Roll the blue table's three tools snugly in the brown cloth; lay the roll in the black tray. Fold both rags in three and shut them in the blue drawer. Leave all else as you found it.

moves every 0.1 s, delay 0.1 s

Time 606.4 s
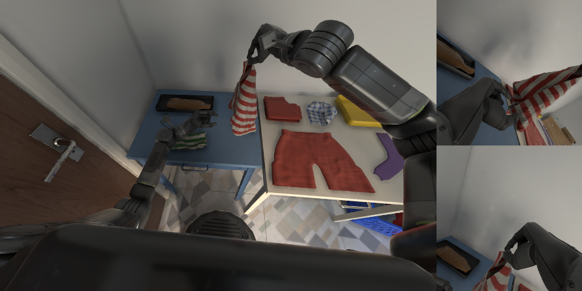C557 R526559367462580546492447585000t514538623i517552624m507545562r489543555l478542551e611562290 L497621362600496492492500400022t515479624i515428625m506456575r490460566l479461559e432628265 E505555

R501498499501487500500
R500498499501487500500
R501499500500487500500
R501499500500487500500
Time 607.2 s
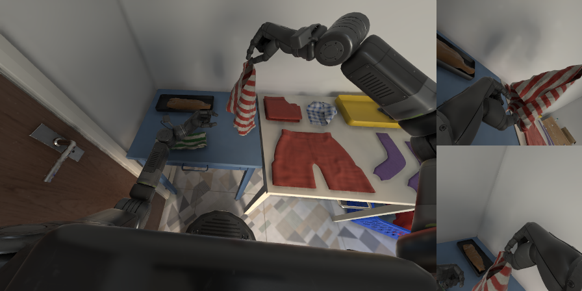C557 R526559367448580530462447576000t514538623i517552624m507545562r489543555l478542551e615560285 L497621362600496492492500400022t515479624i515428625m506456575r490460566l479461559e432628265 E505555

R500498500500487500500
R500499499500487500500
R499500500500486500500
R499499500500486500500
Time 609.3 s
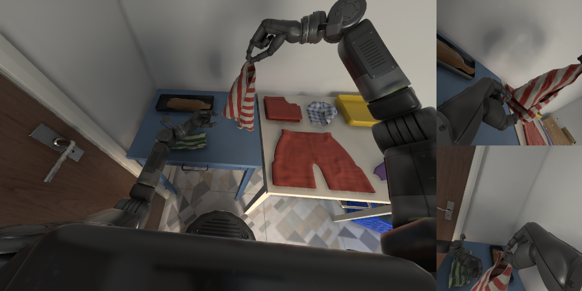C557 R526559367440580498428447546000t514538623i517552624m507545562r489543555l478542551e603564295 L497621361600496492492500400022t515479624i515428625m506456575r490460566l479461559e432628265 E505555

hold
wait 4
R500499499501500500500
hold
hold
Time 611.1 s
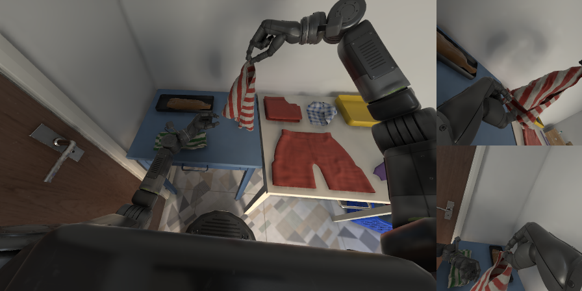C557 R526559367440580499428447545000t514538623i517552624m507545562r489543555l478542551e603564295 L499623361600491504504501400005t516467622i516438623m506456573r490460565l478461558e433629260 E505555

L509503496501487494500t499507502i499495502m500500502r500500501l500500501e519507481
L510503496501487494500e528506480
L510503496501488494500
L510503496501488494500
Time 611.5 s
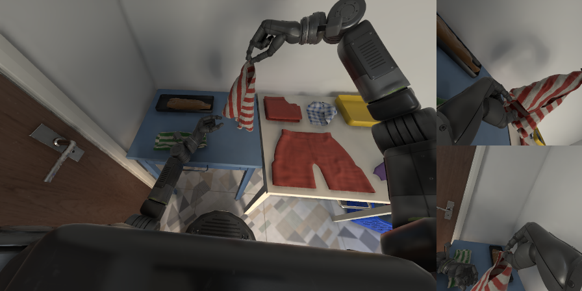C557 R526559367440580498428447545000t514538623i517552624m507545562r489543555l478542551e603564295 L503624360596482520521501402013t515473624i515434625m506457574r490460566l478461559e440632253 E505555

L510504496501488494500e537501483
L510501500500492496500
L511499503
L511496506e506499508
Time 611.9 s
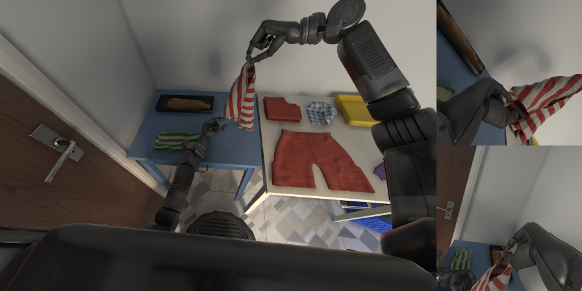C557 R526559367440580499428447545000t514538623i517552624m507545562r489543555l478542551e603564296 L507625361592476533533500406014t515474624i515433625m506456575r490460566l478461559e453632247 E505555

L512497506e504499509
L512497506e503499509
L513497505e504498509
L512497505e504498509
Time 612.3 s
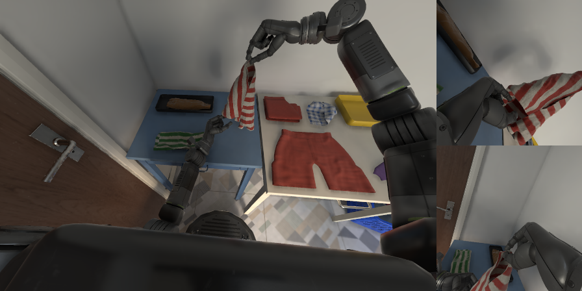C557 R526559367440580498428447545000t514538623i517552624m507545562r489543555l478542551e603564295 L512624363592476532533500406014t515474624i515433625m506456575r490460566l478461559e456632250 E505555

L512497505e505498509
L511497505e505498508
L512496504e505498508
L511496504e505498507
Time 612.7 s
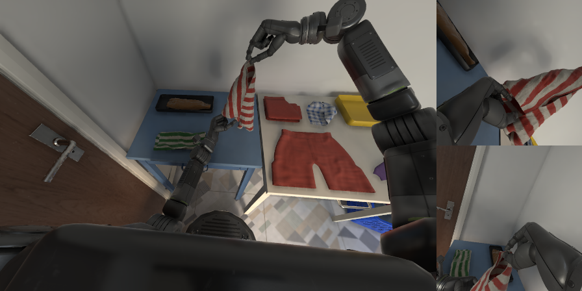C557 R526559367440580499428447545000t514538623i517552624m507545562r489543555l478542551e603564295 L517623365592476532533500406014t515474624i515433625m506456575r490460566l478461559e457631253 E505555

L511496504e505498507
L511496504e505497508
L510496503e505497507
L506498502e503498504
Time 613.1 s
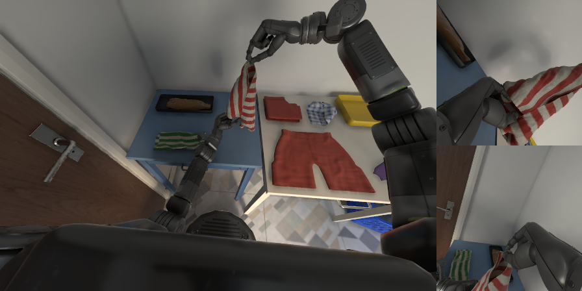C557 R526559367440580499428447545000t514538623i517552624m507545562r489543555l478542551e603564295 L521622367592476532533500406014t515474624i515433625m506456575r490460566l478461559e459630256 E505555

Le502500502
hold
L499498499
hold
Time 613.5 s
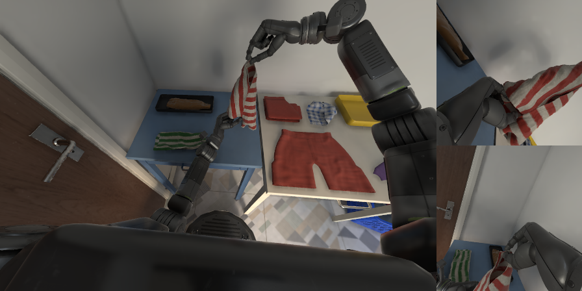C557 R526559367440580499428447545000t514538623i517552624m507545562r489543555l478542551e603564295 L523622368592476532533500406014t515474624i515433625m506456575r490460566l478461559e460630257 E505555

hold
hold
hold
hold
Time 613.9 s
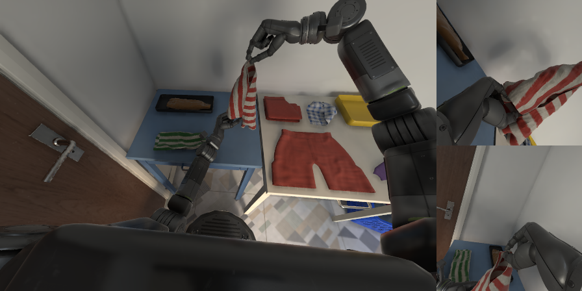C557 R526559367440580499428447545000t514538623i517552624m507545562r489543555l478542551e603564295 L523622368592476532533500406014t515474624i515433625m506456575r490460566l478461559e460630257 E505555

hold
hold
hold
hold
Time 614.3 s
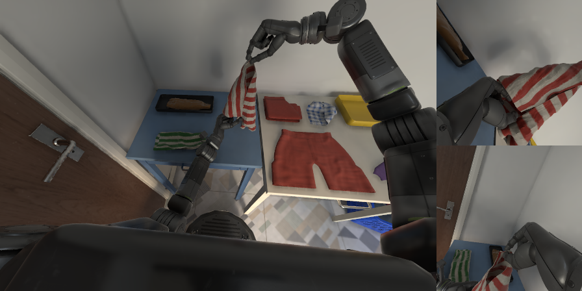C557 R526559367440580499428447545000t514538623i517552624m507545562r489543555l478542551e603564295 L523622368592476532533500406014t515474624i515433625m506456575r490460566l478461559e460630257 E505555

hold
hold
hold
hold
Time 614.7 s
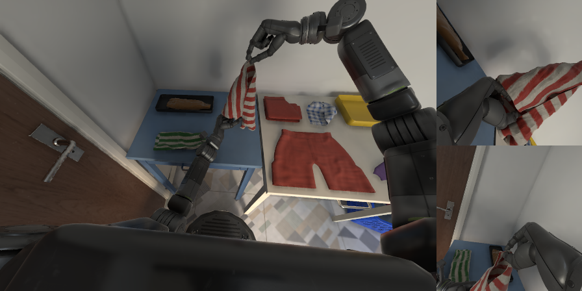C557 R526559367440580499428447545000t514538623i517552624m507545562r489543555l478542551e603564295 L523622368592476532533500406014t515474624i515433625m506456575r490460566l478461559e460630257 E505555

hold
hold
hold
hold
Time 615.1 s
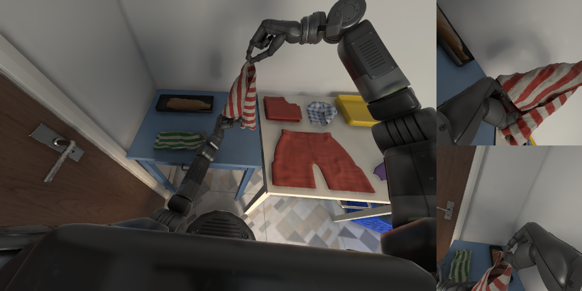C557 R526559367440580499428447545000t514538623i517552624m507545562r489543555l478542551e603564295 L523622368592476532533500406014t515474624i515433625m506456575r490460566l478461559e460630257 E505555

hold
hold
hold
hold
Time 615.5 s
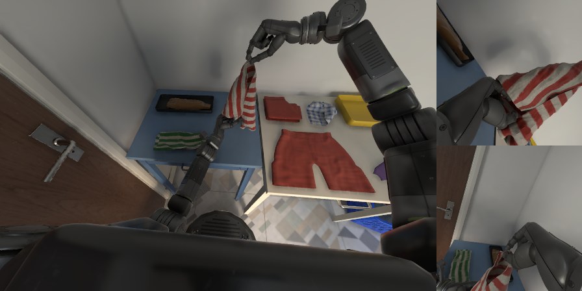C557 R526559367440580499428447545000t514538623i517552624m507545562r489543555l478542551e603564295 L523622368592476532533500406014t515474624i515433625m506456575r490460566l478461559e460630257 E505555

hold
hold
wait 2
L498498497
L498498495e495501498
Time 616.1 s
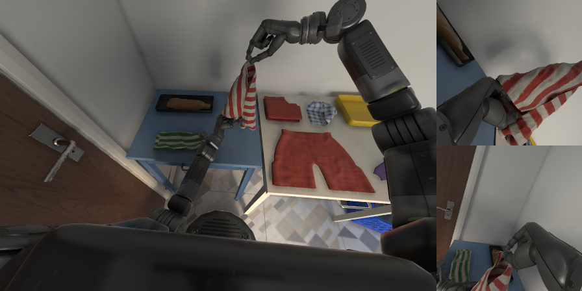C557 R526559367440580499428447545000t514538623i517552624m507545562r489543555l478542551e603564295 L523622368592476532533500406014t515474624i515433625m506456575r490460566l478461559e460630257 E505555

L498498493e493502497
L498498493e493502497
L497498493e494502496
L498497494e494501497
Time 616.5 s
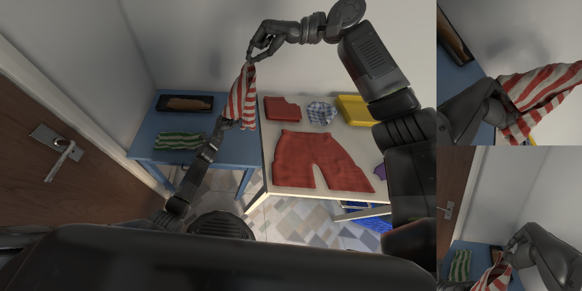C557 R526559367440580499428447545000t514538623i517552624m507545562r489543555l478542551e603564295 L522622366592476532533500406014t515474624i515433625m506456575r490460566l478461559e458630256 E505555

L499496496e495501499
L499494498e494501501
L499493499e494500502
L499493499e494500503
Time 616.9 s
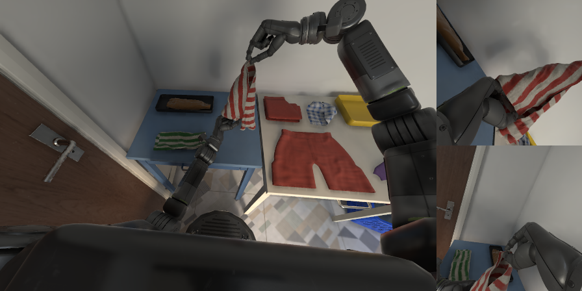C557 R526559367440580499428447545000t514538623i517552624m507545562r489543555l478542551e603564295 L522620364592476533533500406014t515474624i515433625m506456575r490460566l478461559e456631255 E505555

L499493499e495500503
L499493499e495500503
L499492499e495500503
L499493499e495500503
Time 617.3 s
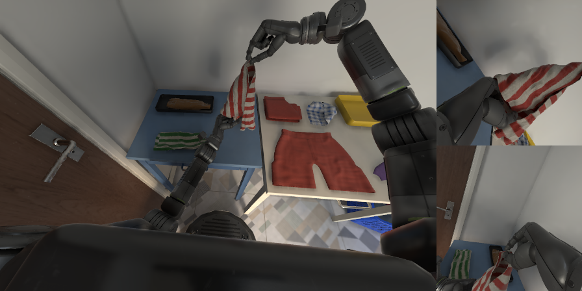C557 R526559367440580499428447545000t514538623i517552624m507545562r489543555l478542551e603564295 L522618364592476532533500406014t515474624i515433625m506456575r490460566l478461559e454631256 E505555

L499494499e496500502
L499493499e497500502
L499493500e498500502
L499494500e498500502
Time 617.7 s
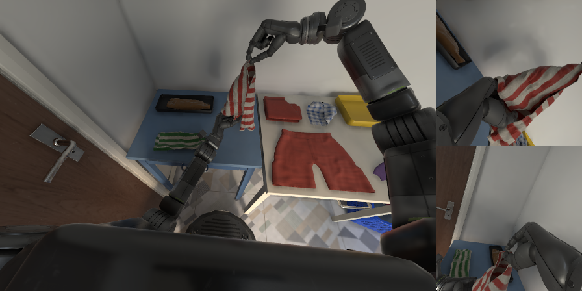C557 R526559367440580499428447545000t514538623i517552624m507545562r489543555l478542551e603564295 L522616364592476532533500406014t515474624i515433625m506456575r490460566l478461559e452631256 E505555

L499495499e498500502
Le499500501
L499498499
hold
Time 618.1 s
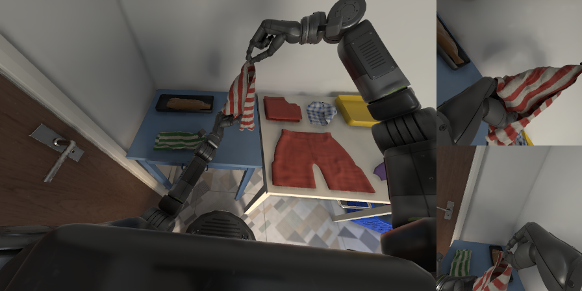C557 R526559367440580499428447545000t514538623i517552624m507545562r489543555l478542551e603564295 L522614364592476532533500406014t515474624i515433625m506456575r490460566l478461559e451631257 E505555

hold
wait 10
Lt500496499i500503499
L500499498t501486497i501512497m500500498r500500498l501500499
L500499497t502475492i503523492m500500497r500500497l501500497
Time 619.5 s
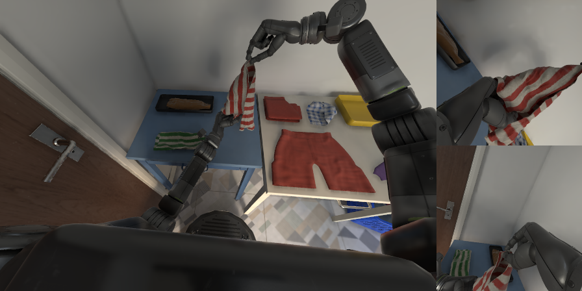C557 R526559367440580499428447545000t514538623i517552624m507545562r489543555l478542551e603564295 L522614364592476532533500406013t515473624i515434625m506456575r490460566l478461559e451631257 E505555

Lt504468486i506530486m500500497r500500497
L499499497t503476488i504523488m500500497r500500497l500500497
L500499497m500500497r500500497
L500499497t503476488i504522488m500500497r500500497l501499498
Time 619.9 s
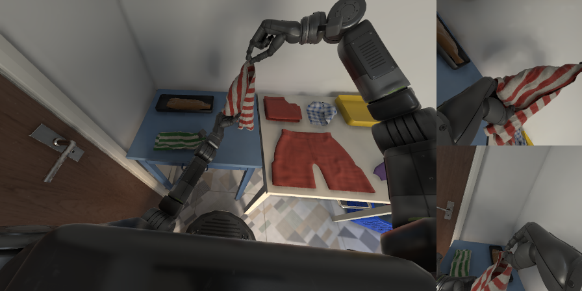C557 R526559367440580499428447545000t514538623i517552624m507545562r489543555l478542551e603564295 L522614363592476532533500406000t516459621i517448621m506456571r490460562l479461556e451631256 E505555

Li504523488m500500497r500500497l501499498
L499499497t503475488m500500497l500499498
Lt503474487i504524486m500500497r500499497l500500498
Li505525486m500500497l500500498
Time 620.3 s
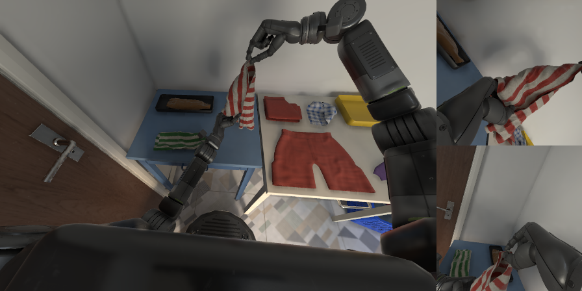C557 R526559367440580499428447545000t514538623i517552624m507545562r489543555l478542551e603564295 L523614363592476532533500406000t516458621i517448622m506456567r490460559l479459553e452631256 E505555

L500499499t504473487m500500497l500499498
Lm500499498r499499499
Lt504473486i505526485
Lt504473486i505527485m500499499r500498499
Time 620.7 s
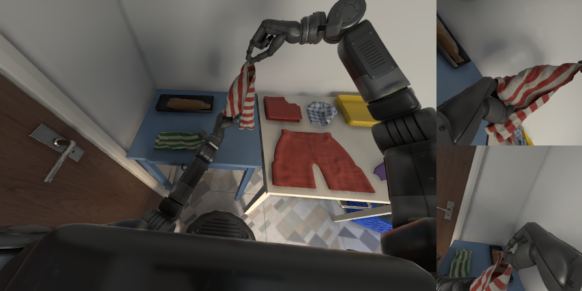C557 R526559367440580499428447545000t514538623i517552624m507545562r489543555l478542551e603564295 L523614362592476532533500406000t516458622i517447623m506456563r490459557l478459551e452631255 E505555

hold
hold
Lt504472485
Li506528484
L497497499500503500500
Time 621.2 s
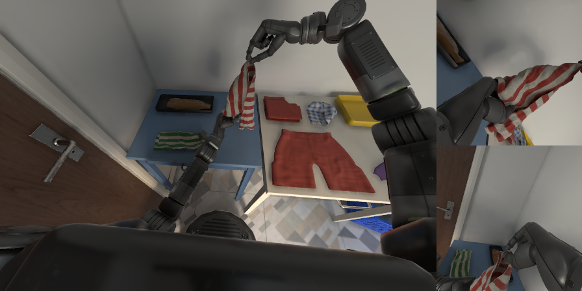C557 R526559367440580499428447545000t514538623i517552624m507545562r489543555l478542551e603564295 L523615362592476532533500406000t516458622i517447623m506455562r490457556l478458551e452631255 E505555

R501499498501501499500 L494495498500509500500
R502500498502502498500 L490493498500514501500t504471485i506528484
R502500498502502497500 L489492498499517501500
R502500499502502498500 L489492497499517502500e454483531
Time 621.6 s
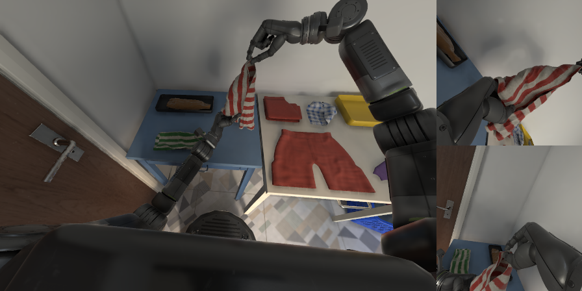C557 R526559367441581500428447546000t514538623i517552624m507545562r489543555l478542551e604564295 L521613362594477523524500403000t515458622i517448623m507455562r490457556l478458551e441630261 E505555

R503499499502502498500 L490492497499517502500
R504499498502502498500 L490493497499517502500
R504499497502502498500 L491493498499517501500e475483524
R504499498502502498500 L491493498499517501500e483485520
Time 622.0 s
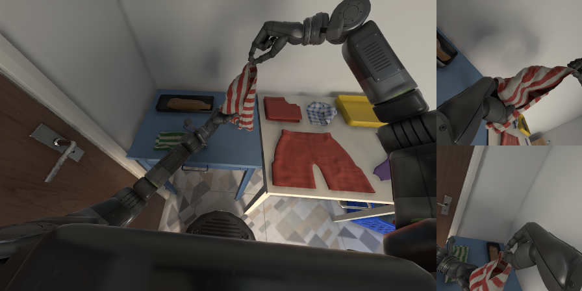C557 R528560367443582504428448546000t514538623i517552624m507545562r489543555l478542551e606564293 L518611360598479502501499400000t515458622i517447624m507455562r490457556l478458551e425623273 E505555

R503500498502502498500 L491493497499517501500e489487517
R502499498502501498500 L492493498499513501500e492489514
L496496498500507501500i506529483e497494507
hold
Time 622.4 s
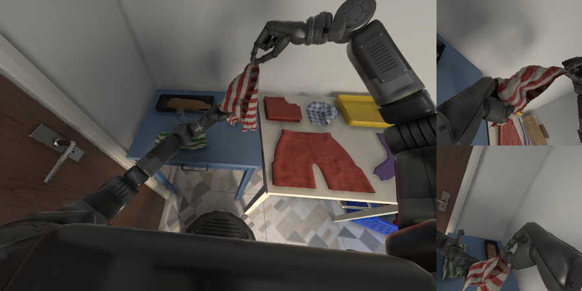C557 R530560367445584507428449547000t514538623i517552624m507545562r489543555l478542551e608563292 L514609359596480481480497402000t515458622i517447624m507455562r490457556l478458551e420618279 E505555

hold
hold
hold
hold
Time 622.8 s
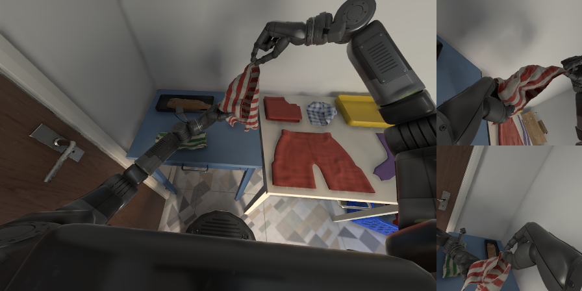C557 R530560367446584507428449546000t514538623i517552624m507545562r489543555l478542551e608563292 L514609359596481479478497402000t515458622i517447624m507455562r490457556l478458551e420617280 E505555

hold
hold
hold
hold
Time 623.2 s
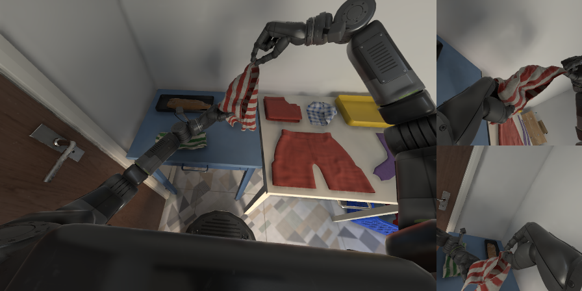C557 R530560367446584507428449546000t514538623i517552624m507545562r489543555l478542551e608563292 L514609359596481479478497402000t515458622i517447624m507455562r490457556l478458551e420617280 E505555

hold
hold
Le505504497
Le512509492
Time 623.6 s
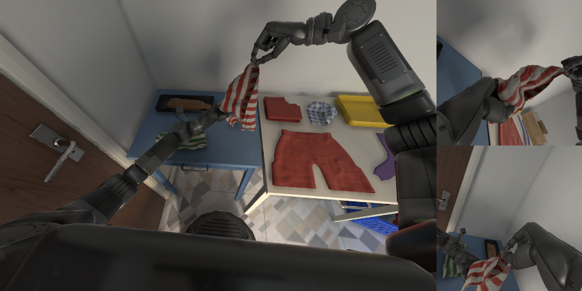C557 R530560367446584507428449546000t514538623i517552624m507545562r489543555l478542551e608563292 L514609359596481479478497402000t515458622i517447624m507455562r490457556l478458551e420617280 E505555

Le519513489
Le522513488
Le524513488
Le526512488
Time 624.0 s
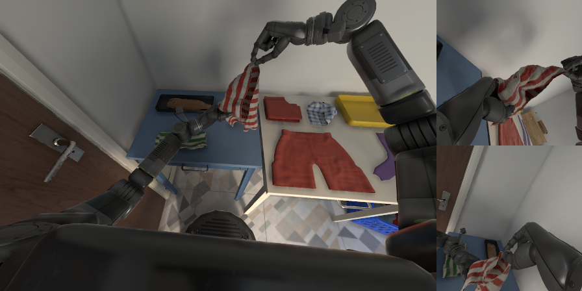C557 R530560367446584507428449546000t514538623i517552624m507545562r489543555l478542551e608563292 L514608358596481479478497402000t515458622i517447624m507455562r490457556l478458551e426621276 E505555

Le529511489
Le523507492
hold
hold
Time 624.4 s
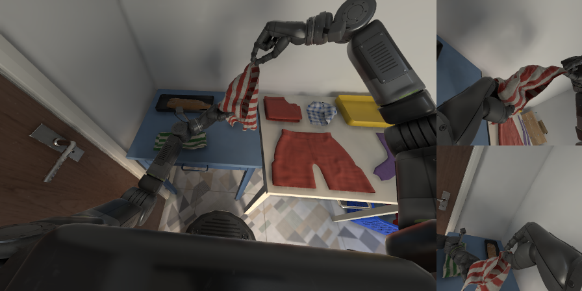C557 R530560367446584507428449546000t514538623i517552624m507545562r489543555l478542551e608563292 L514608359596481479478497402000t515458622i517447624m507455562r490457556l478458551e436626272 E505555

hold
hold
hold
hold
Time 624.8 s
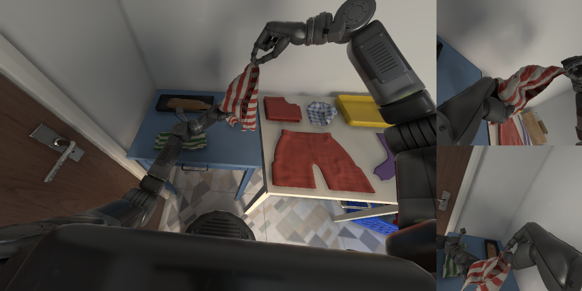C557 R530560367446584507428449546000t514538623i517552624m507545562r489543555l478542551e608563292 L514609359596481479478497402000t515458622i517447624m507455562r490457556l478458551e436626272 E505555

hold
L499499499
hold
hold
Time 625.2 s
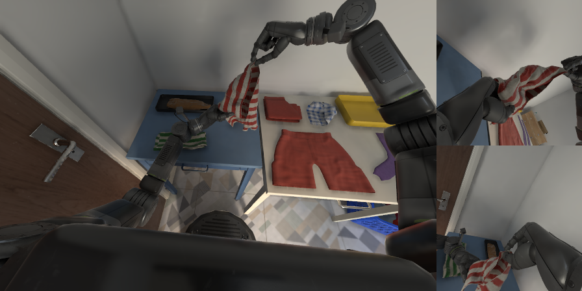C557 R530560367446584507428449546000t514538623i517552624m507545562r489543555l478542551e608563292 L514609359596481479478497402000t515458622i517447624m507455562r490457556l478458551e436626272 E505555

hold
R501499499501501499500 L496495500504503504500
R503500499502501499500 L492491501509506508500e483490516
R505501498503501498500 L489487502512507510500
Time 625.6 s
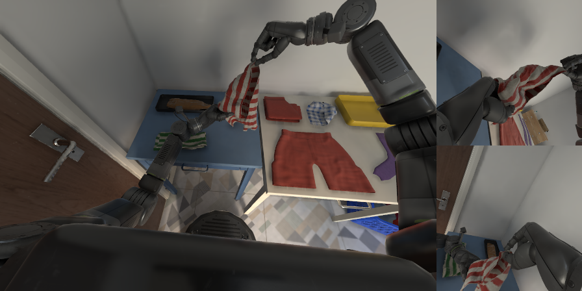C557 R530560367446584508428449547000t514538623i517552624m507545562r489543555l478542551e608563292 L514608359596484477476499403000t515458622i517447624m507455562r490457556l478458551e436625272 E505555

R504502498503501498500 L490488501512507511500
R504501498503501498500 L491487500512507511500
R504501498503501498500 L491488500512508511500
R505501498503501498500 L490488501512508511500
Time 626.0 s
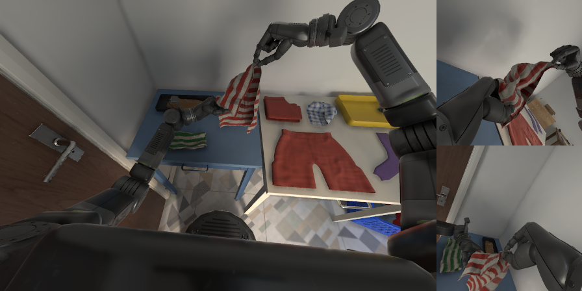C557 R532561367449585512427449545000t514538623i517552624m507545562r489543555l478542551e610564290 L510604359594503466466511406000t515457622i517447624m507455562r490457556l478458551e429620280 E505555

R505501499503502498500e506497495 L490488501511507510500
R505502499 L490488500511507510500
R504501498502501498500 L491488499512507510500
R504501498503501498500 L491487500512507511500
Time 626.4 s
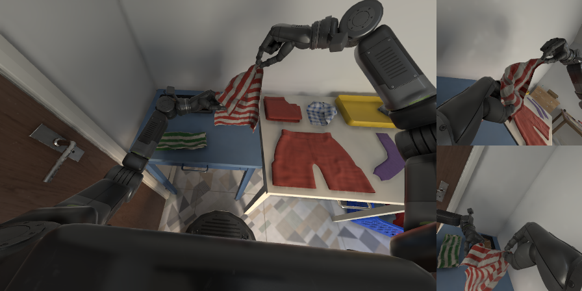C557 R534562367451586516427449545000t514538623i517552624m507545562r489543555l478542551e612563288 L507601359590519460457518412000t515457622i517447624m507455562r490457556l478458551e425614286 E505555

R505501498503501498500 L492487500512507511500
R505501498503501498500 L491487500512508511500
R504501498502501498500 L491488500512508511500
R504501499503501498500 L491488500512507511500
